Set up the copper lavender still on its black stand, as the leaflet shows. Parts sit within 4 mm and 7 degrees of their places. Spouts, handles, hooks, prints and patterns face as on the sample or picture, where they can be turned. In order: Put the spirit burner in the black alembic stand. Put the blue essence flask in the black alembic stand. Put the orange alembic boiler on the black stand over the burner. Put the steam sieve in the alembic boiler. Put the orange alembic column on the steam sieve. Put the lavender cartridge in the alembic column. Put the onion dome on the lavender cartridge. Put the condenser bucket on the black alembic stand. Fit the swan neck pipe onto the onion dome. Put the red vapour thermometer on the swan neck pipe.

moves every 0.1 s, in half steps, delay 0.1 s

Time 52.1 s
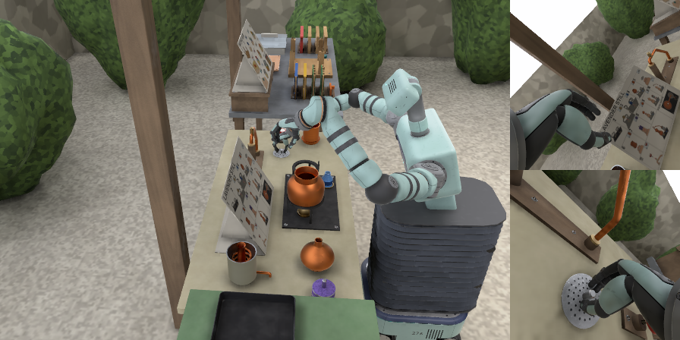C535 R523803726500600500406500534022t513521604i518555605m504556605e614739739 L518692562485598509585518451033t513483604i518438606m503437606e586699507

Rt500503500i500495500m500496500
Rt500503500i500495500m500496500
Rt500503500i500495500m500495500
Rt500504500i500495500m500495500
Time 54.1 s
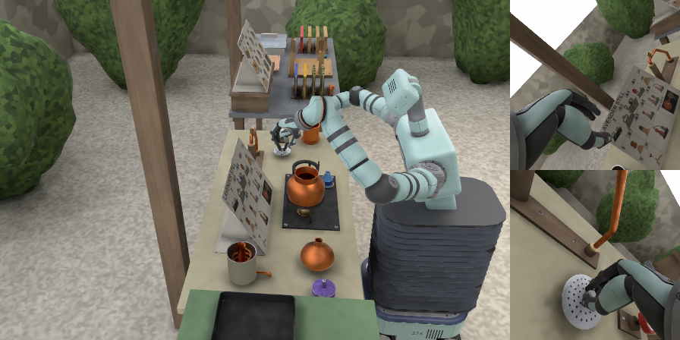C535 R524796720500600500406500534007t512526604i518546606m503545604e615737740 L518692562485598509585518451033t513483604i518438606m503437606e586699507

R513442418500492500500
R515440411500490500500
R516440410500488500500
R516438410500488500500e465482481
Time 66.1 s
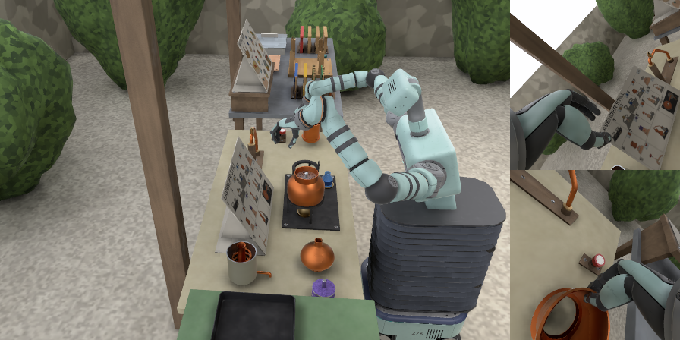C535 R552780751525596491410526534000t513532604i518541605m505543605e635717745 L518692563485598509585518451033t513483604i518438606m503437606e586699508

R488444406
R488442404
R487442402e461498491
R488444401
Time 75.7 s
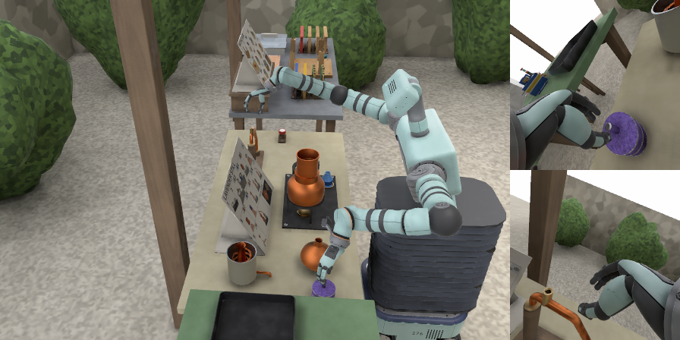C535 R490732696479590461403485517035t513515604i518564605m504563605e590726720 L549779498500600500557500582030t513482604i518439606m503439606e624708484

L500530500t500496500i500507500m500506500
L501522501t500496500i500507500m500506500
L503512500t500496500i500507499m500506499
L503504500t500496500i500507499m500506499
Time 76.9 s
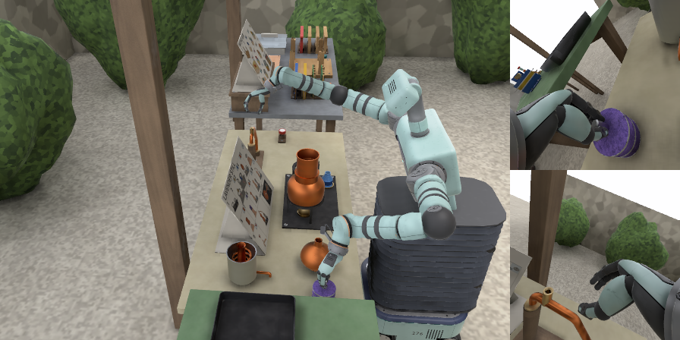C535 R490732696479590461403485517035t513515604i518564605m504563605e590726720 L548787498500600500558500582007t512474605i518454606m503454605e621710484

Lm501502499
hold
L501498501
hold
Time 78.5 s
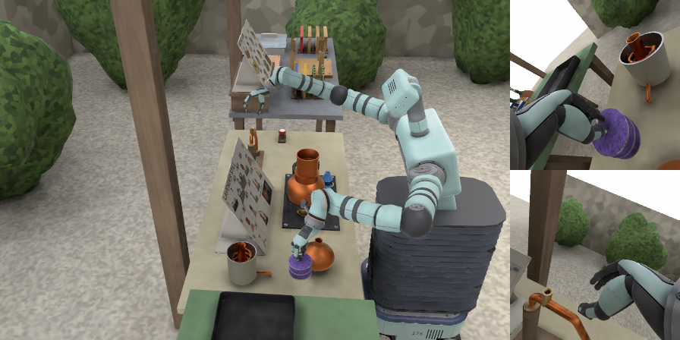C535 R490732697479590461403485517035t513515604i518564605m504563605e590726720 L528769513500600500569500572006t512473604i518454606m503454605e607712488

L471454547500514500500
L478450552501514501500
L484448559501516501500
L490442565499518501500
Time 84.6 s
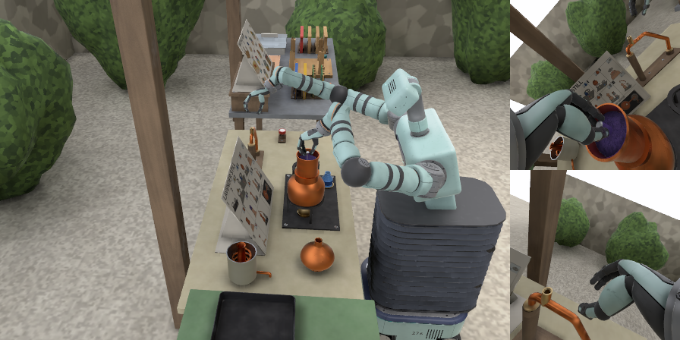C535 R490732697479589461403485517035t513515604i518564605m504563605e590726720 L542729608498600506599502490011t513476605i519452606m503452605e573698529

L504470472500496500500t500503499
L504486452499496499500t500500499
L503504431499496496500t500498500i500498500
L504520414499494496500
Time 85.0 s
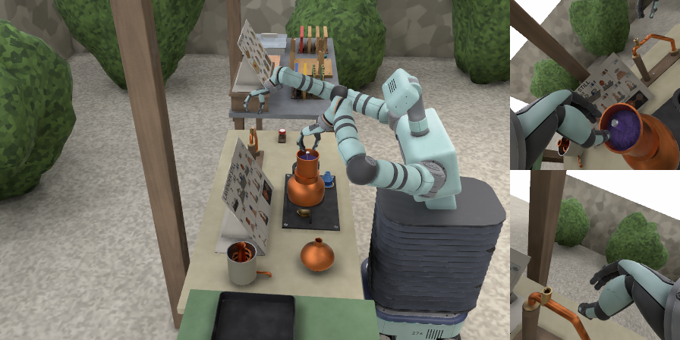C535 R490732697479589460403485517035t513515604i518564605m504563605e590726720 L543723602499600505600502492024t513480604i518443605m503444605e576695525

L505530404499490496500e532536426
L505538401499490493500i500501500e539538427
L504544402497490491500
L504546405497488491500
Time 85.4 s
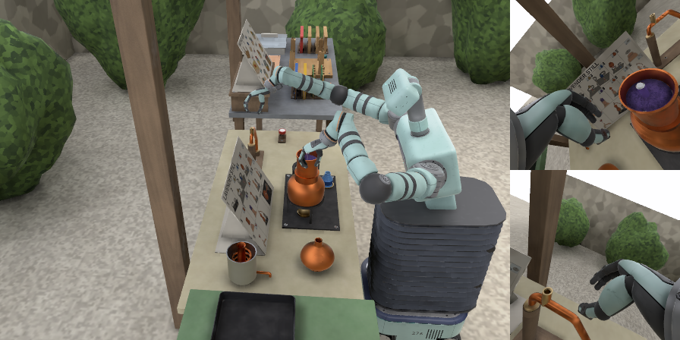C535 R490732697479589461403485517035t513515604i518564605m504563605e590726720 L543730582502600505600498498023t513478605i518442606m503443605e584701508

L504548405497488491500
L505550407496488490500
L505552407497488491500
L504556411496490493500
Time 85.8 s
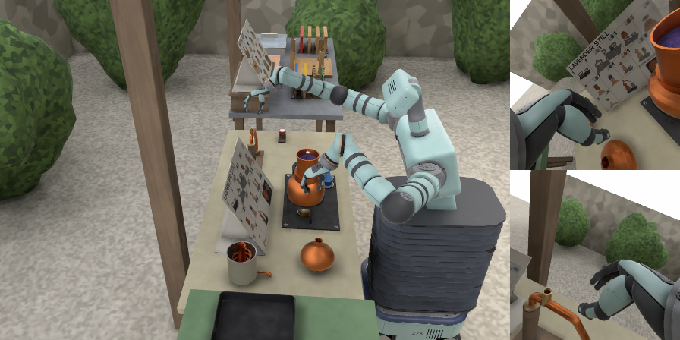C535 R490732697479589461403485517035t513515604i518564605m504563605e590726720 L544742561509600504599491508023t513478605i518443606m503443605e598707494

L505558418497490494500
L505558427497492494500
L503554445499494496500
L501550463499496499500
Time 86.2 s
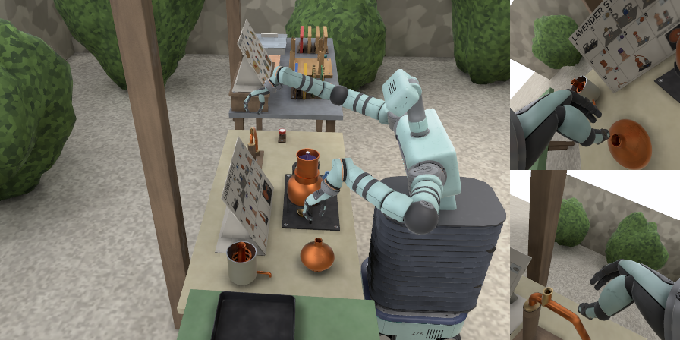C535 R490732697479589461403485517035t513515604i518564605m504563605e590726720 L545755542514599503598486515023t513478605i518443606m503443605e611709487

L502536482499498499500
L503524494
L503510500
hold
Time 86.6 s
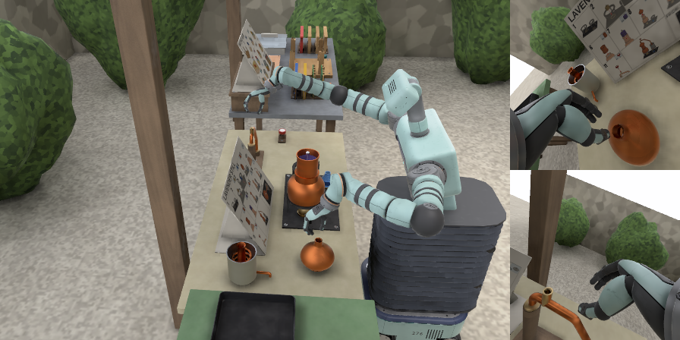C535 R490732697479590461403485517035t513515604i518564605m504563605e590726720 L545765537515599503597485517023t513478605i518443606m503443605e614710486

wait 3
L501498501
hold
L501496501
hold
hold
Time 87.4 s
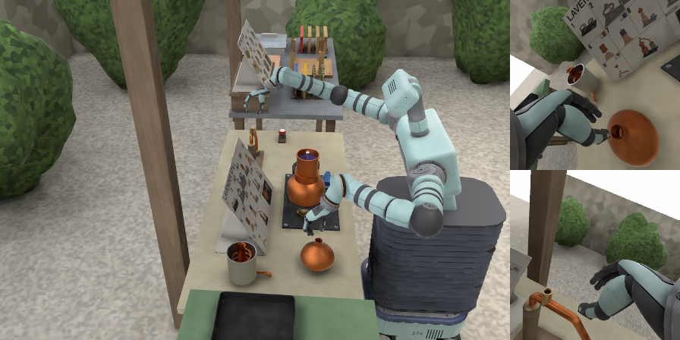C535 R490732697479590461403485517035t513515604i518564605m504563605e590726720 L545765537515599503597485517023t513478605i518443606m503443605e614710486

hold
L501510501t500495500i500505500m500504501
L501524501
L501534501t500498500i500502500m501500500
L500540500t500493499i500505499m500502499
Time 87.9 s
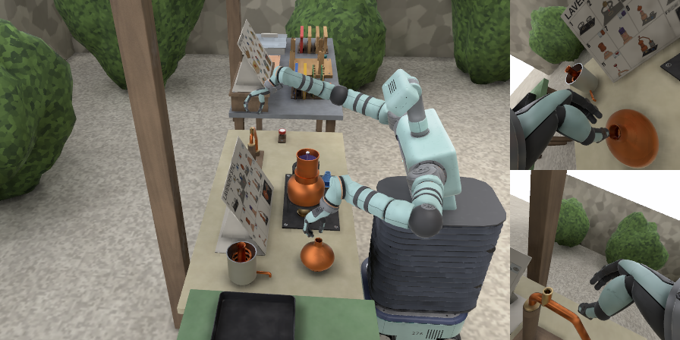C535 R490732697479590461403485517035t513515604i518564605m504563605e590726720 L545768537515599503597485517017t513475605i518446606m503446606e613711486

L501538499t500499500i500501500
L503530500
L503520500
L503512500
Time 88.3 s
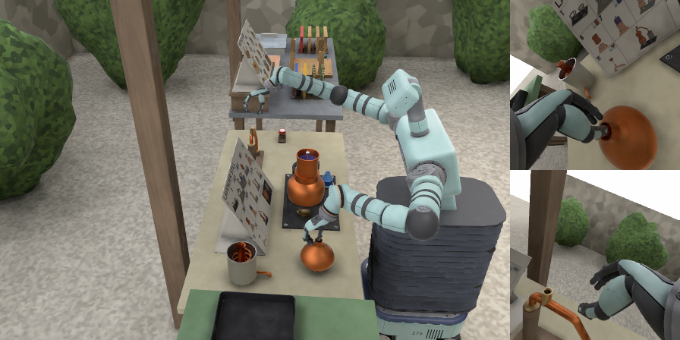C535 R490732697479590461403485517035t513515604i518564605m504563605e590726720 L544776537515599503597485517012t513472605i518449605m503447605e611713486

hold
hold
hold
L501498501t500495500i500506500m500504501
hold
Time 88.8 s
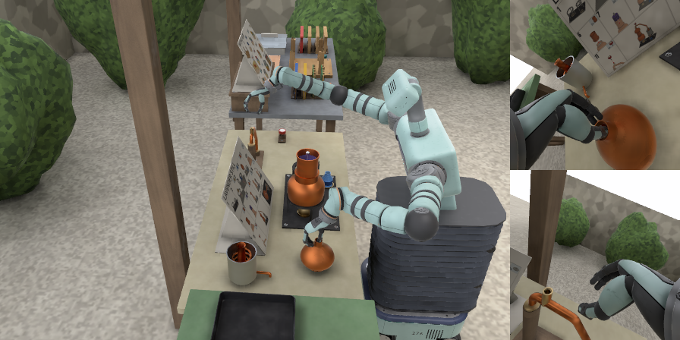C535 R490732697479590461403485517035t513515604i518564605m504563605e590726720 L545778537515599503597485517013t513473605i518448606m503447605e611714486

Lt500494500i500507500m500505500
L501496499t500494500i500506500m500506500
Lt500494500m500506500
Lt500500499i500502499m500506499
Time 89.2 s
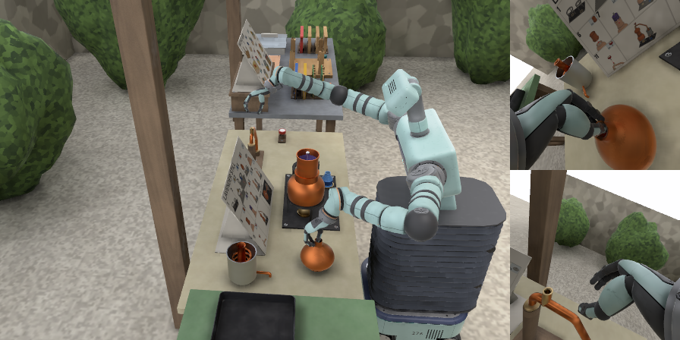C535 R490732697479590461403485517035t513515604i518564605m504563605e590726720 L544779537515599503597485517002t513468605i518455606m503453606e611714486

Lt501488496i499509497m501502498
Lt502478489i498515493m501504496
Lt503470484i498519490m501506495
Lm500505497
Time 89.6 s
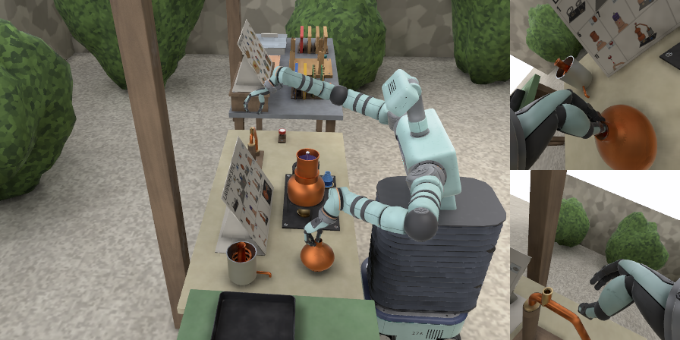C535 R490732697479590461403485517035t513515604i518564605m504563605e590726720 L544779537515599503597485517000t513467605i518457606m504457604e611714486

Lt504472485i496519490m500506497
Li497520490
Lt505472486
hold
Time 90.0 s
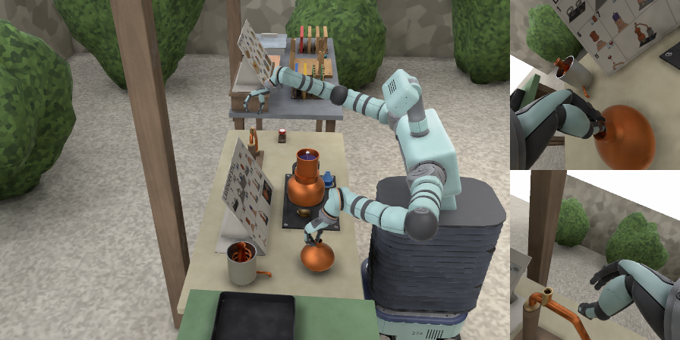C535 R490732697479590461403485517035t513515604i518564605m504563605e590726720 L545779537515599503597485517000t512466604i518457606m503456604e611714486

hold
L501490501
L501480501
L501466501
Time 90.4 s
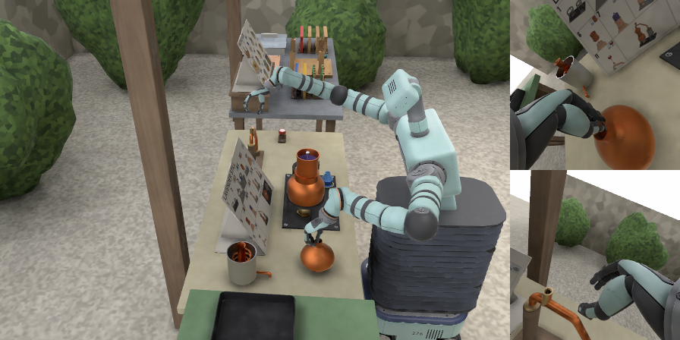C535 R490732696479590461403485517035t513515604i518564605m504563605e590726720 L544778537515599503597485517000t512466604i518457606m503456604e611714486

L504452502500502500500
L503430503500506500500
L501416504500506500500
L500406508501508499500t507472485
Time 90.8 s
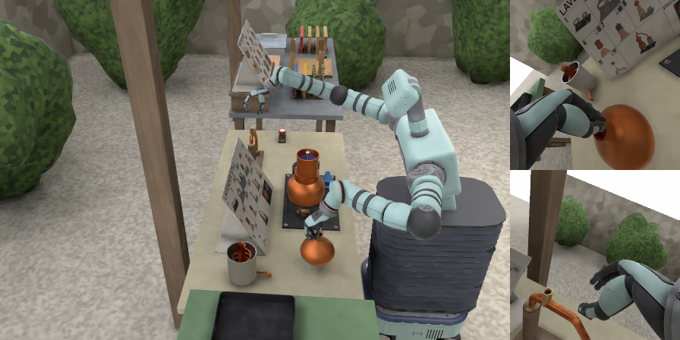C535 R490732696479590461403485517035t513515604i518564605m504563605e590726720 L544769537515599502598485515000t512465604i518457606m503456604e613711486

L501398513501510499500
L501394516500510500500
L501394518500512500500
L499400523500512500500
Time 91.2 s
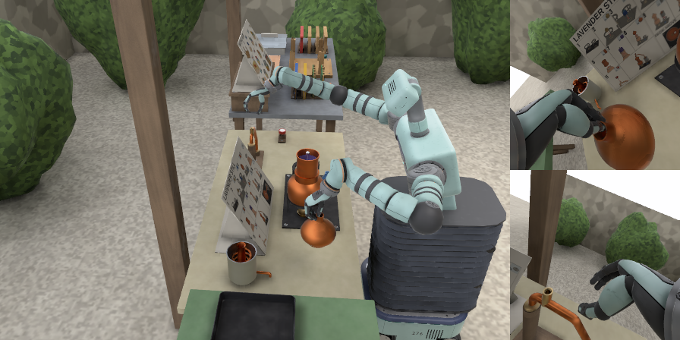C535 R490732696479590461403485517035t513515604i518564605m504563605e590726720 L544748540515599502598485508000t512465604i518457606m503456604e613708487

L499406525500512500500e464482520
L499410531500512500500e460480524
L501416535500512500500
L500424541500512500500
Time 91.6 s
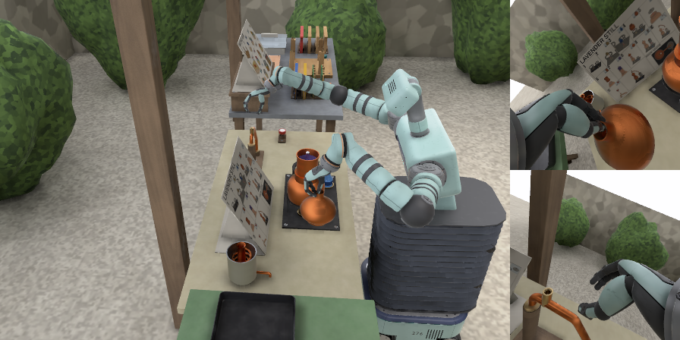C535 R490732696479590461403485517035t513515604i518564605m504563605e590726720 L544727545515599501599485499000t512465604i518457606m503456604e607704490

L500428544500510500500
L500434547500510500500
L499442551500512500500
L499448554500510500500
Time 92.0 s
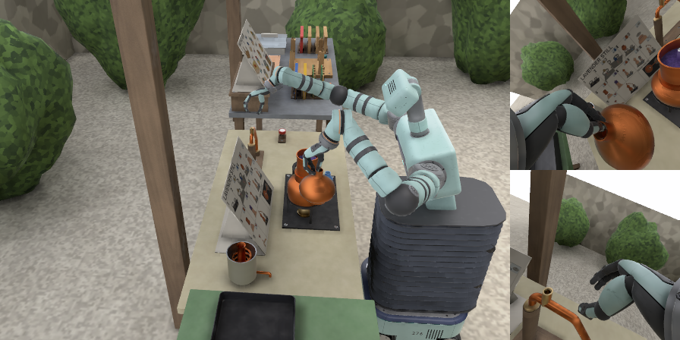C535 R490732697479590461403485517035t513515604i518564605m504563605e590726720 L543712555516599499598484490000t512465604i518457606m503456604e597699498

L499452559500510500500
L498458565501510501500
L498462574501512501500
L498464582500512500500
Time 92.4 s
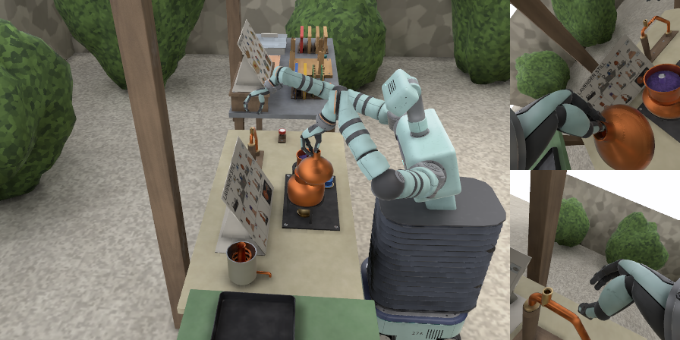C535 R490732697479590461403485517035t513515604i518564605m504563605e590726720 L542703568515599498597485482000t512465604i518457606m503456604e589693508

L498468588500510500500t508472485i497521489m501506497
L498472590501510501500
L498478590501510501500
L497486583501510501500
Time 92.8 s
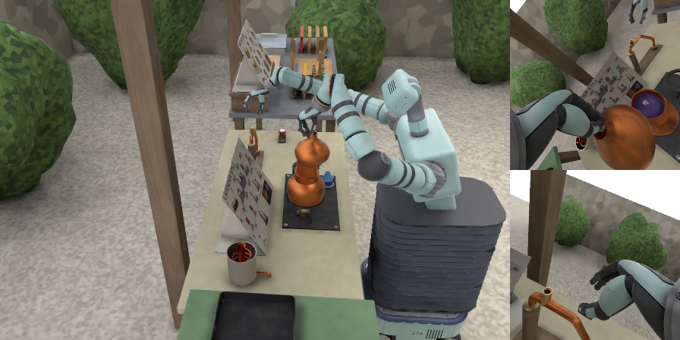C535 R490732697479590461403485517035t513515604i518564605m504563605e590726721 L541697587515599497595484474000t512465604i518457606m504456604e582687523

L498494574501508501500
L500502558503506500500e475510552
L500508544503504500500
L501510527
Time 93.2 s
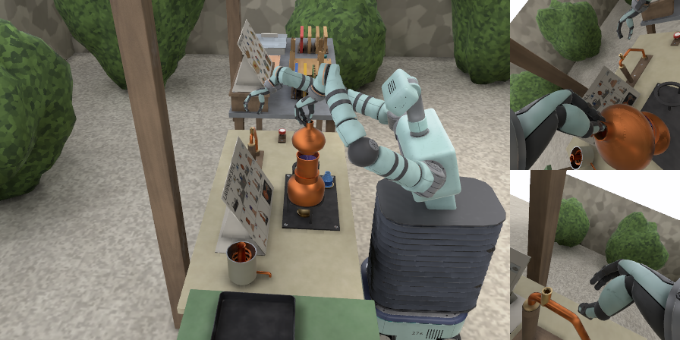C535 R490732697479589461403485517035t513515604i518564605m504563605e590726721 L540696604515599496593484468000t512465604i518457606m504456605e577686537

L502510514500502500500
L503506506
L503502500
L503500497
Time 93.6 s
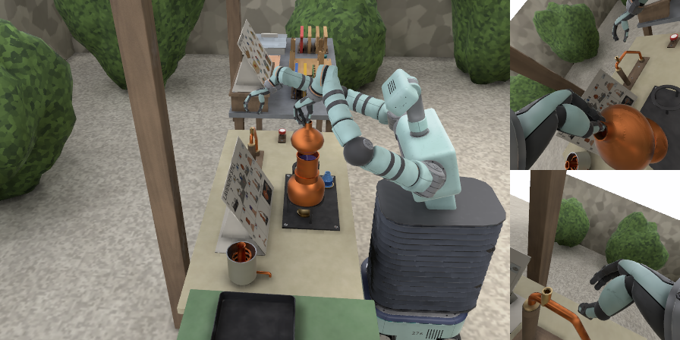C535 R490732697479589461403485517035t513515604i518564605m504563605e590726721 L539699609515599496593485466000t512465604i518457606m504456604e575687540

L503496497
hold
Lt509471484m500506498
hold
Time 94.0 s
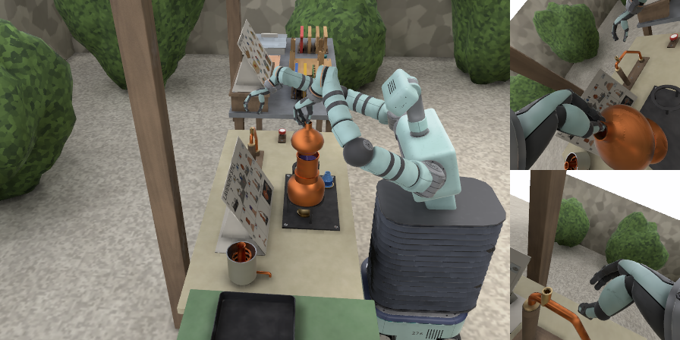C535 R490732697479589461403485517035t513515604i518564605m504563605e590726721 L539700609515599496593485466000t512465604i518457606m504456604e575688540

hold
L504494496
hold
L504494496
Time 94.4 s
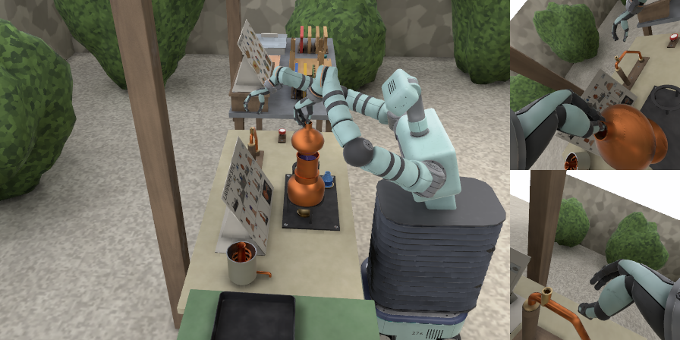C535 R490732697479589460403485517035t513515604i518564605m504563605e590726721 L539700609515599496593485466000t513465604i518457606m503456605e575688539

hold
hold
hold
L504498499
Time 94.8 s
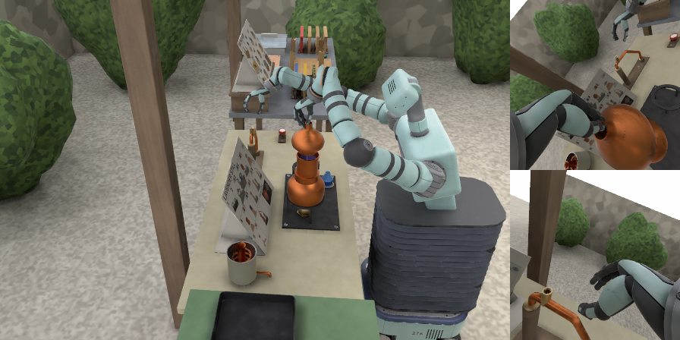C535 R490732697479589461403485517035t513515604i518564605m504563605e590726721 L539700609515599496593485466000t513465604i518457606m503456605e575688539

L506502497
L506504497
L506502497
L506502497
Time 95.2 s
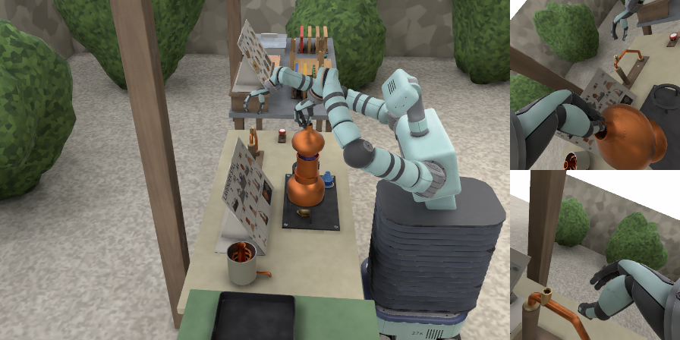C535 R490732697479589460403485517035t513515604i518564605m504563605e590726721 L540702609515599496593485466000t513465604i518457606m503456605e575688538

L506504500
L504508499
L504510499
L503510497
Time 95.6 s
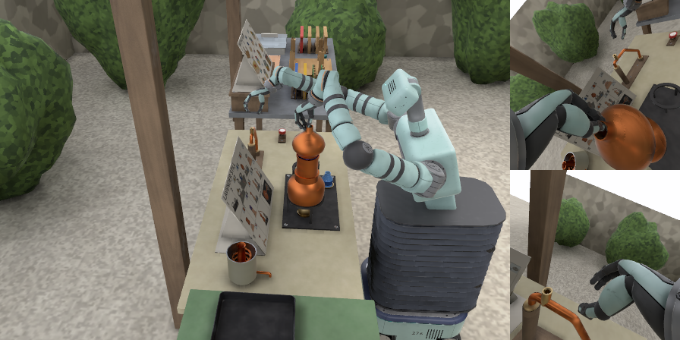C535 R490732697479589460403485517035t513515604i518564605m504563605e590726721 L540704609515599496593485466000t513465604i518457606m503456605e574689537

L503508497
L503506497
L504506499
L503502503496500498500
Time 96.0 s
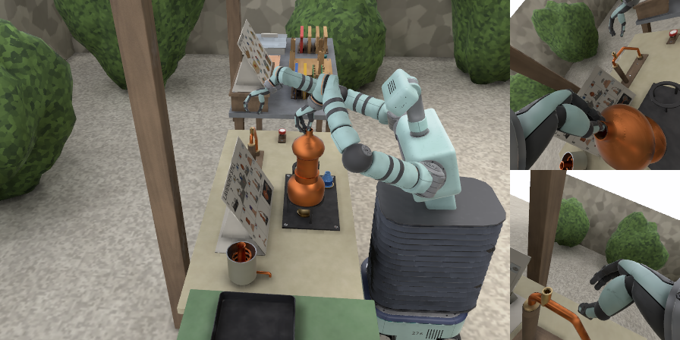C535 R490732697479589461403485517035t513515604i518564605m504563605e590726721 L540707608515599496593485466000t513465604i518457606m503456605e574691536

L501498504493500498500
hold
hold
L501496499
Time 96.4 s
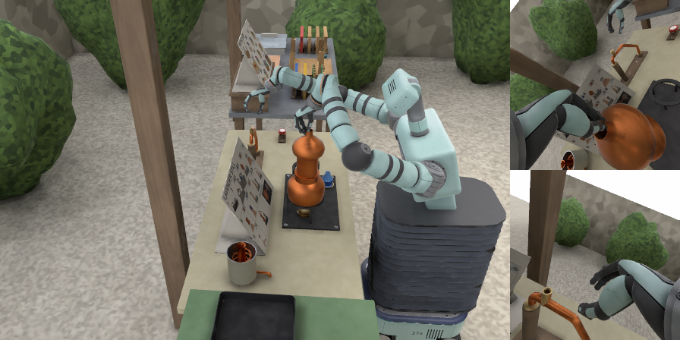C535 R490732697479589460403485517035t513515604i518564605m504563605e590726721 L540708609516599493593483467000t513465604i518457606m503456605e573691538

hold
L501500499t507478490i498517492m500504498
Lt503492498i499506498m500501500
L503496497t500501500i500499500m500499500
Lt500501500i500499500m500498500
L501494499t500501500i500498500m500498500
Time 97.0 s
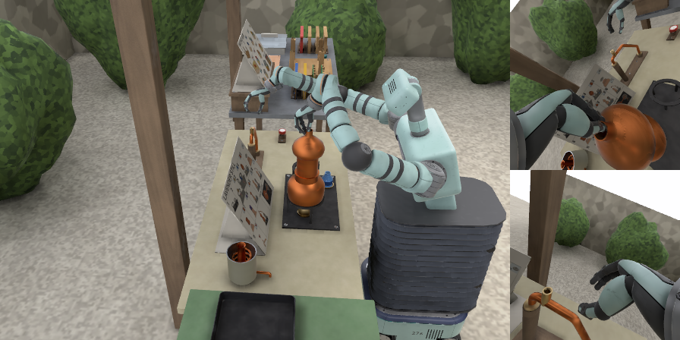C535 R490732697479589460403485517035t513515604i518564605m504563605e590726720 L540708609516599493593483467000t513467605i518456606m503455605e573691538

L504478499t501501499i500496500m500497500
L503462497t501504499i501489501m500494500
L500460494t501506499i500488499
L496466487t500505500
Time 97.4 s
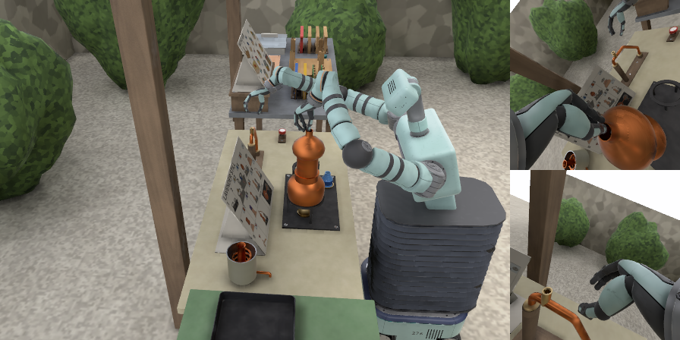C535 R490732697479589461403485517035t513515604i518564605m504563605e590726721 L540704609516599493593483467003t513469605i518455606m503452605e574688539

L484482468500498503500t500502500i500496498
L471498453500494503500i500500499
L459516437500492503500i500502500
L451530425500490503500e490544457
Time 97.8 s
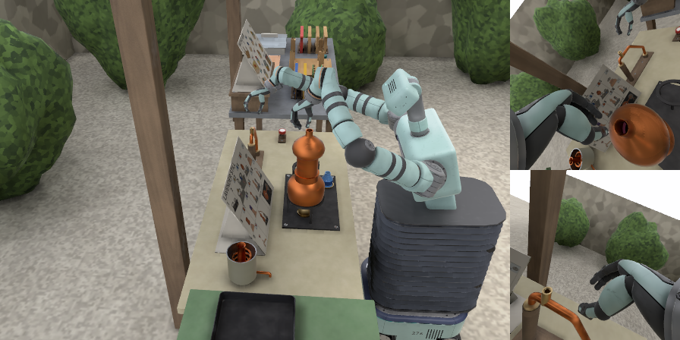C535 R490732697479589460403485517035t513515604i518564605m504563605e590726720 L536701603515599493594484469014t513474604i518446605m503448605e575688537

L448538420501490504500e490550454
L448542420501488504500e494552453
L448544420500486506500e495546460
L448546422500486506500
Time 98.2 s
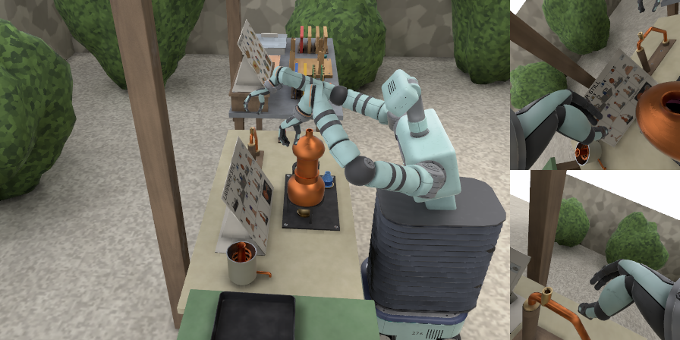C535 R490732697479590461403485517035t513515604i518564605m504563605e590726721 L524709586513599495596486476013t513474604i518448605m503448605e574698526

L450548424500486506500
L448548422500484506500
L448550422500484506500
L450552424501484507500
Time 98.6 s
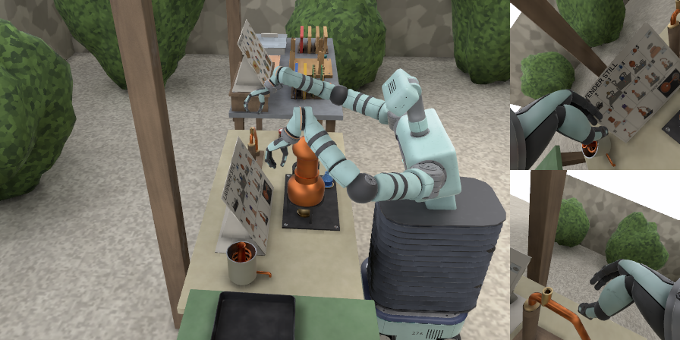C535 R490732697479589461403485517035t513515604i518564605m504563605e590726721 L512721569510599497599490487013t513474604i518448605m503448605e575707517

L451552425501484507500
L451552425500484506500
L452552427500484506500
L452554427500486506500
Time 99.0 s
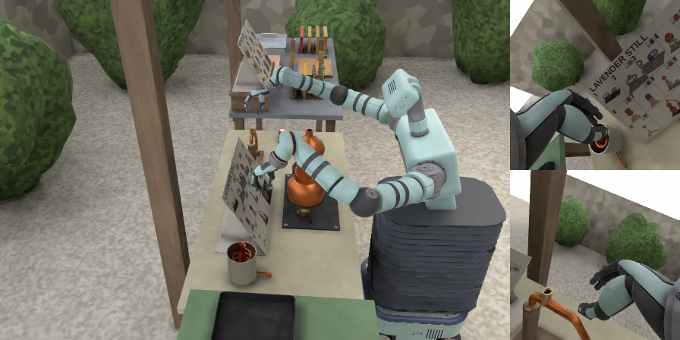C535 R490732697479590461403485517035t513515604i518564605m504563605e590726721 L500733552506600499600494500013t513474604i518448605m503448605e577715511

L451556428500486506500
L452558430500488506500
L455560435500490506500
L462560442500490506500
